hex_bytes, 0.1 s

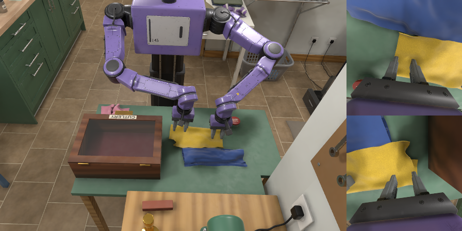R 65 881 736, -9 100 0, -100 -9 0, 40. L 246 916 723, 0 100 0, -100 0 0, 33. Base. Camera 931, 3 73 68, 100 -4 0

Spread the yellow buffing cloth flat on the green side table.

8768207FD7D17F97FF9A4800800800800800800A6A800800800
